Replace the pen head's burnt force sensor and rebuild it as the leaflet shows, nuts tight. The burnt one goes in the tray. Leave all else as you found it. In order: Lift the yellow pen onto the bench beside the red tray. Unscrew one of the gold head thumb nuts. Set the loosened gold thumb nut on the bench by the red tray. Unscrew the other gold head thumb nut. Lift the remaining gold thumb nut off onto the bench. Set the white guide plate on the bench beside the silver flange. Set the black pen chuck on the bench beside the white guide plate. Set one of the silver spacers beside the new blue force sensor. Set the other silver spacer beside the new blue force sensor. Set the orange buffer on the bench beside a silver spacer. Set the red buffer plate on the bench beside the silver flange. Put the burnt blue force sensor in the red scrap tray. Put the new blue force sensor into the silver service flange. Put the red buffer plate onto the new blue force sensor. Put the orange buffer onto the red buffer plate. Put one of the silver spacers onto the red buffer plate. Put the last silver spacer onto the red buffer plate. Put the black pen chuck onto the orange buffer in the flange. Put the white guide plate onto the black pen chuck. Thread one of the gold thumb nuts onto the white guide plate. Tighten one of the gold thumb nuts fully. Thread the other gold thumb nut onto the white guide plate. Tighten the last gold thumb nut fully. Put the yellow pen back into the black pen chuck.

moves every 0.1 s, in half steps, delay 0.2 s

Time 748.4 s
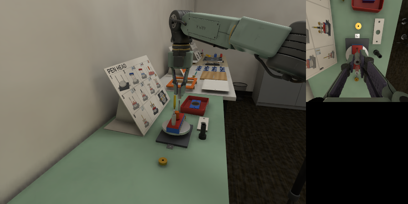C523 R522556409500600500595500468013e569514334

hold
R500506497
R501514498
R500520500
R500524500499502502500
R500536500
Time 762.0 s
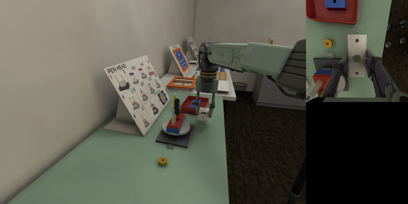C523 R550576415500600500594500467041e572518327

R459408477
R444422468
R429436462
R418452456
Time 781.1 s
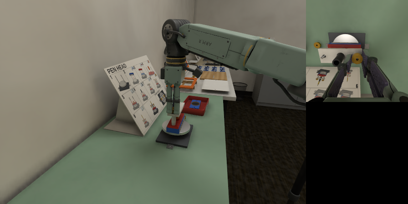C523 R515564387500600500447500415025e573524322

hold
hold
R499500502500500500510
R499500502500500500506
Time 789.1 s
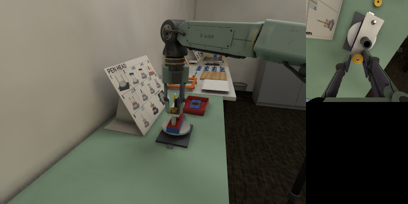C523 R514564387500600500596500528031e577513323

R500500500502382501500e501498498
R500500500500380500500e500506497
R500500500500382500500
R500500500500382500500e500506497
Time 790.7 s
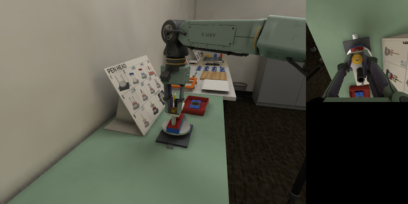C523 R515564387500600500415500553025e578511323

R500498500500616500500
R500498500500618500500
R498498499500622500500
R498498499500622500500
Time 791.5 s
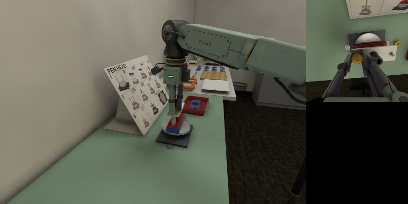C523 R515564387500600500561500579025e574523322

R497498500500622500500e496506502
R497498500500620500500e500492503
R497498500500618500500
R497498500500620500500
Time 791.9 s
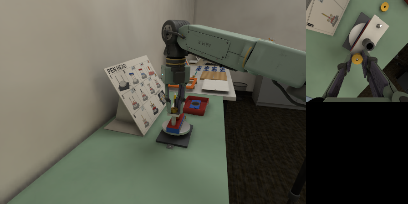C523 R515565387500600500599500512025e574524322

R497498500500620500500e499494504
R499498502499620502500e503486502
R499498502499618502500
R499498502500622500500e502492501
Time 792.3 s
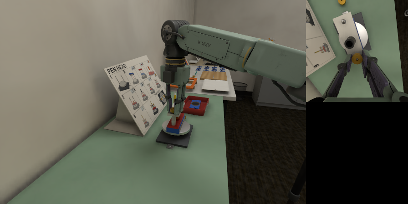C523 R515565387500600500563500423025e574523322

R500498500500620500500
R500498500500620500500
R500498500500620500500
R500498500500612500500
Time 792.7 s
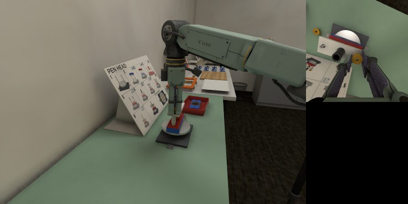C523 R515565387500600500479500402025e573524322

R500498500500570500500
R500498500502524501500
hold
R500498500500500500500
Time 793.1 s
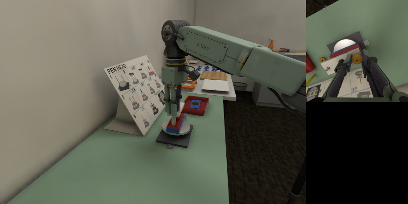C523 R515565387500600500432500427025e572527322

R499498502500500500510
R499498502500500500506
hold
hold
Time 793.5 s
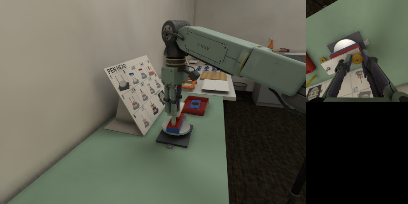C523 R515564388500600500432500427032e572527322

R501500498500492500500
R501500498500450500500
R500500500500406500500
R499500502500386500500e509472502
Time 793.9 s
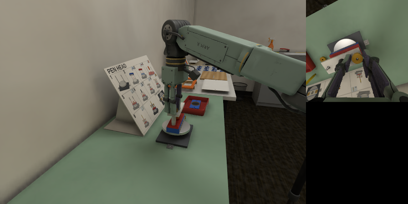C523 R515564387500600500437500422031e572527322

R499500502500380500500
R498500499500380500500
R498500499500380500500
R500500500502380501500
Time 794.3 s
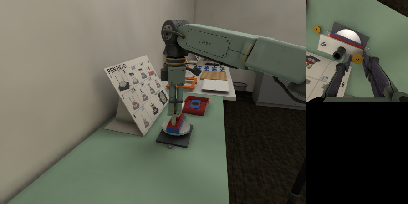C523 R515564387500600500527500404031e574521322

R500500500500382500500
R498500499500380500500
R498500499500378500500
R501498498502382501500e504492498
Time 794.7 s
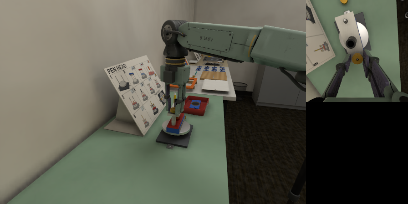C523 R514565387500600500592500462031e576515323

R501498498500382500500
R498500499500380500500e498506499
R500500500500378500500
R500500500500378500500e500508497
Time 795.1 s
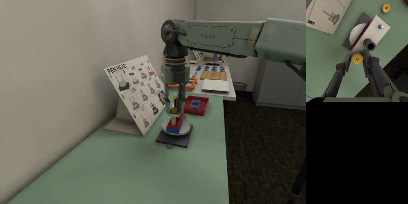C523 R514564387500600500588500547031e577513323

R501500498500380500500e500504497
R500502500500382500500e503494500
R501500498500378500500e501498498
R502498501500380500500
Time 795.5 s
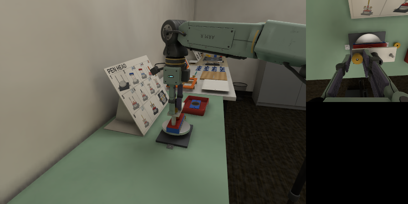C523 R515565387500600500517500599031e577513323

R502500501500378500500e498504499
R502500501500380500500e498506499
R500500500500390500469e502498501
R500500500500430500500
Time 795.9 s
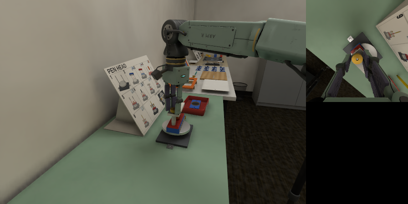C523 R515564387500600500442500581031e577513323

R500500500500476500500
R500500500
hold
hold
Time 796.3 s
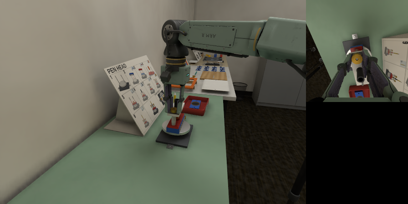C523 R515564387500600500414500551026e578512323

R500500500500508500500
R500500500500550500500
R500500500500594500500e488530496
R500500500500614500500
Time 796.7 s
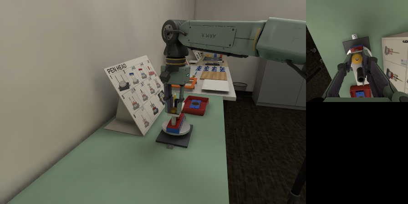C523 R515564387500600500423500564025e577514322

R498500499500620500500
R498500499500618500500
R498500499500620500500
R498500499500620500500
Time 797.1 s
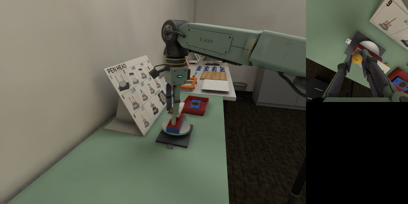C523 R515564387500600500499500600025e575520322

R498500499500620500500e497504500
R498500499500620500500
R497500500500622500500
R497500500500620500500e502494501
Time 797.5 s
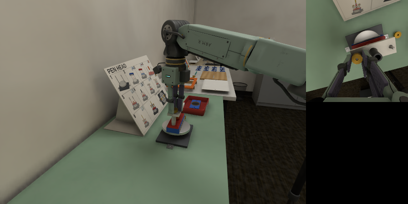C523 R515564387500600500578500563025e574523322

R497500500500618500500e504486501
R497500500500618500500
R497500500500622500500e502496501
R497500500500620500500e502494501
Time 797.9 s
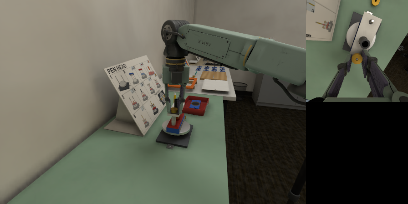C523 R515565387500600500598500478025e573523322

R497500500500620500500
R499500502500620500500e502494501
R499500502500620500500
R499500502500622500500e497506500
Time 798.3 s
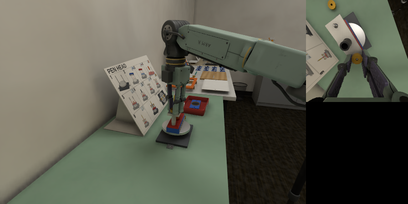C523 R515565387500600500545500411025e574523322

R499500502500618500500
R499500502500618500500
R499500502500612500500
R499500502500570500500
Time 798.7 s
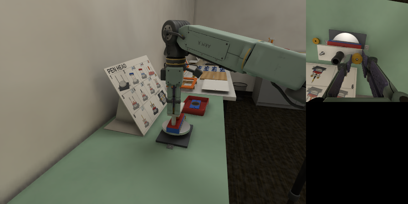C523 R515565387500600500457500410025e573526322

hold
hold
hold
R499500502500502500510
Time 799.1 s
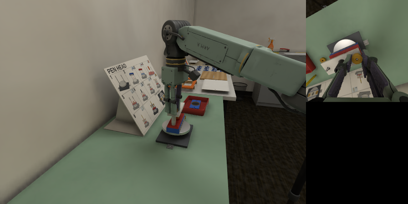C523 R515565387500600500432500427025e572527322

R499500502500502500506
hold
hold
R500500500500472500500
R500500500500424500500
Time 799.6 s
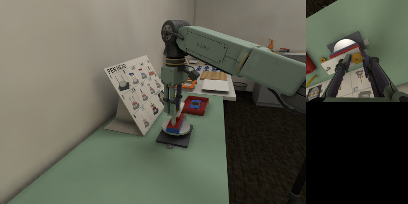C523 R515565388500600500431500427031e572527322

R500500500500390500500
R500500500500382500500
R500500500500380500500
R500498500502380501500
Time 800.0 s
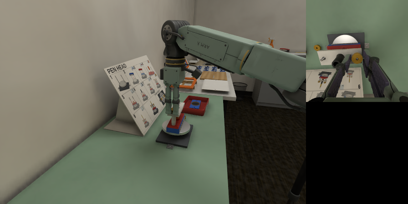C523 R515565388500600500483500401031e573524322

R500500500502410501469
R498500499500456500500
hold
hold
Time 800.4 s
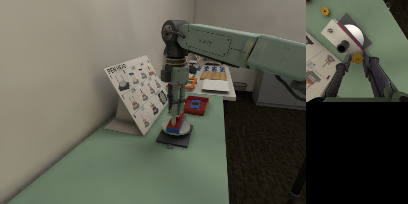C523 R515565387500600500554500416027e575520322

hold
hold
R500500500500528500500
R502500501500574500500
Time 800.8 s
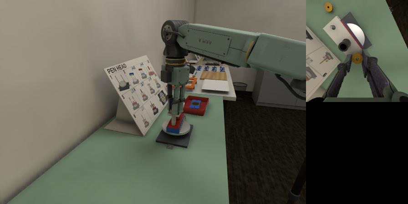C523 R515565387500600500556500417025e575520322

R502500501500608500500
R502500501500620500500
R500500500500622500500
R497500500500624500500
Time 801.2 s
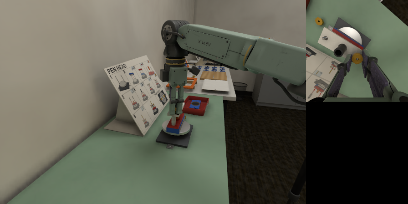C523 R515565387500600500502500400026e573525322

R499500502500596500500
R499500502500550500500
hold
R500500500
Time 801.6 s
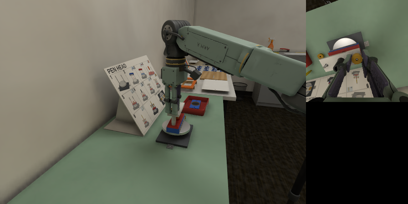C523 R515565387500600500434500425026e572528322

hold
R500500500500502500510
R500500500500502500507
hold
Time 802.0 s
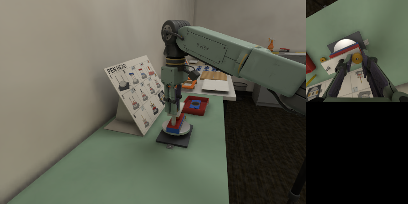C523 R515565388500600500432500427026e572528322

hold
R500492500
R500478500
R502456501500496500500
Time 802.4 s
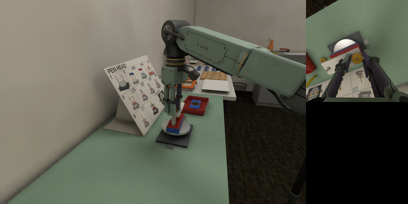C523 R515564387500600500431500427032e572528322

R502430504500492500500
R506420515500480500510
R512428531500460500500
R517456548500438500500
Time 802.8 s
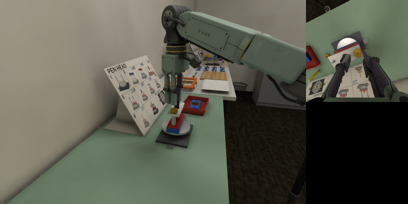C523 R515551389500600500437500422033e572520325

R522486561500418500500e499460532
R526514569500406500500
R528530573500402500500
R527540575500398500500
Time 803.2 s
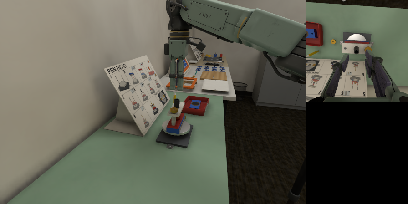C523 R520546401500600500489500401042e571512332

R527544575502398501500
R526552572502402501500e480510530
R527562567502406501500e475520531
R523576559503416500500e477522528
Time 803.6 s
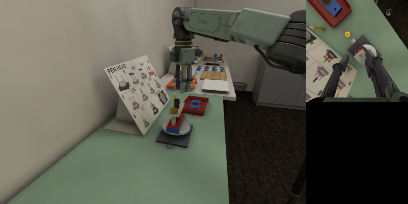C523 R526556417500600499560500420042e569510339

R517584548503434500500e473544520
R512590534500454500500e473554513
R508596523500468500500
R503576512502482501500
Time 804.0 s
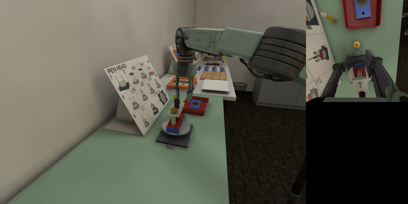C523 R530574428500600499591499459042e563518345

R502552504
R500530500
R501512498500500500500
hold
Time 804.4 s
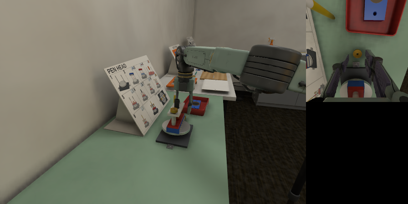C523 R530587430500600500594500467042e561524345

R500498500
hold
R500508500
R500524500
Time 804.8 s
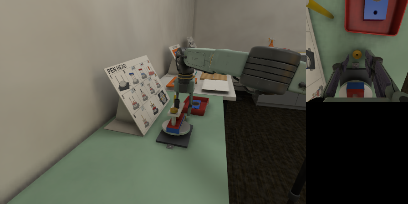C523 R531587430500600500594500467042e561524345

R498532499
R500532500
R500524500
hold
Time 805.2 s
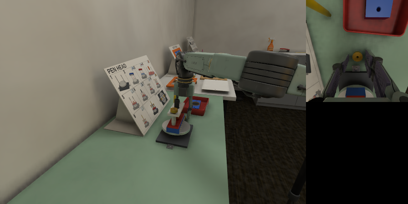C523 R530593430500600500594500467042e560526345

R500502500
R500500500500500500460
R500500500500500500460
R500500500500500500460
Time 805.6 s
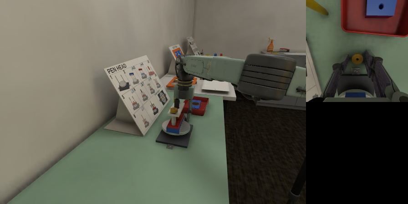C523 R530594430500600500594500467042e560527345

R500500500500500500464
hold
hold
hold
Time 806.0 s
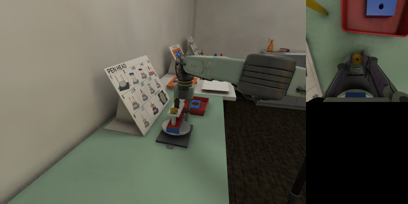C523 R530594430500600500594500467026e560527345

hold
hold
hold
R500484497500492500500
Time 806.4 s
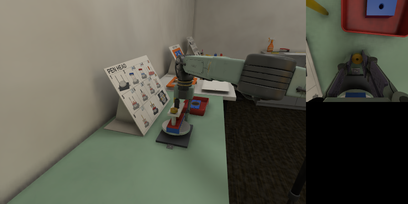C523 R530594430500600500594500467025e560527345

R499466494500478500500
R496446489500446500500
R495432484500418500500
R493428480500402500500e520454490
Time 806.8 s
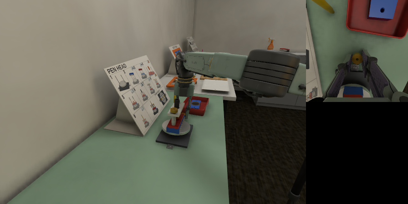C523 R530588428500600500599500487025e562523344

R492428481500396500500e514474488
R491430478500392500500e513480490
R493432480500394500500e510482493
R493430480500392500500e514472495
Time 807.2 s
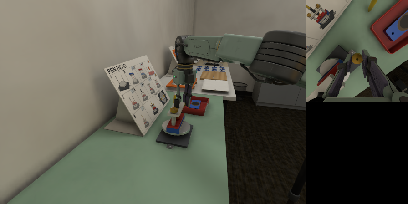C523 R528572424500600500581500558025e565516341

R491430478500394500500e511478496
R491430478500392500500e514472498
R493432480498394499500e513474502
R493432480498394499500e512474504
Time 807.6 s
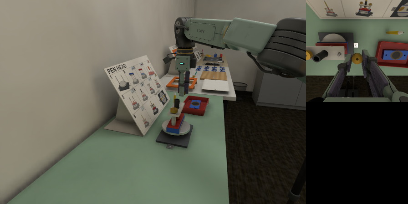C523 R527557419500600500514500599025e568510340

R490434480500394500500e510478503
R491440478500392500500e512476501
R493448480500394500500e514474501
R493464480500396500500e510486500
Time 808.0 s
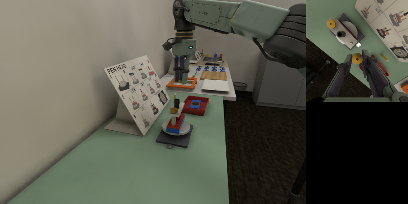C523 R525543415500600500438500579025e571505340

R493482480500394500500e511488496
R492518481498400499500
R493550482500410500500
R494580488500436500500
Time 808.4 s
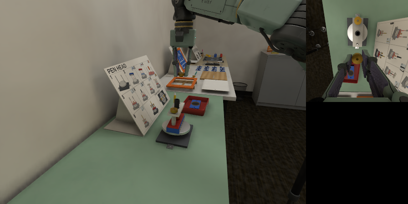C523 R523539411500600500401500514025e573502339

R496590492500464500500
R498572496500484500500
R500546500
R502522501
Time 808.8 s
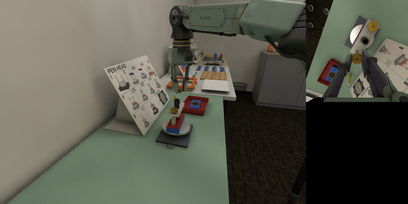C523 R522556409500600499402500481025e574505335

hold
hold
hold
hold
R500506500
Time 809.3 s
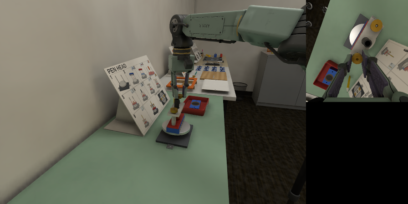C523 R522559409500600500402500481025e573506335

R500512500
R498514499
R498516499
R500516500
R500514500502508501500
